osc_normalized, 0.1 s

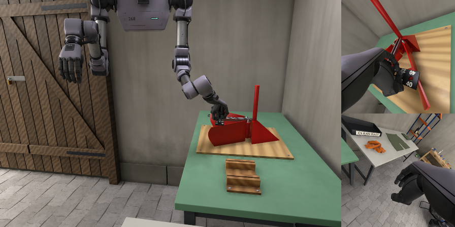R 474 -290 395, 0 0 -100, 100 0 0, 27, tips 15 26 125, 22 68 126, 5 68 125, -13 68 121, -33 69 109. L 350 345 132, 0 0 -100, 42 -91 0, 5, tips 16 -31 107, 22 -59 109, 5 -44 73, -11 -40 65, -27 -37 58. Base. Camera 1425 -65 516, -95 14 -29, 15 99 -3

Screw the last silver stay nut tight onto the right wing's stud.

[0.000, 0.000, 0.000, 0.000, 0.000, 0.000, 0.43, 0.000, 0.000, 0.000, 0.000, 0.000, 0.000, 0.000, 0.000, 0.000, 0.000, 0.000, 0.000, 0.000, 0.000, 0.000, 0.002, 0.006, -0.001, 0.001, -0.001, -0.331, 1.00, 0.002, -0.008, -0.003, 0.000, 0.008, -0.003, 0.000, 0.000, -0.010, 0.000, 0.000, -0.010, 0.000, 0.000, -0.009, 0.000, 0.000, 0.000]
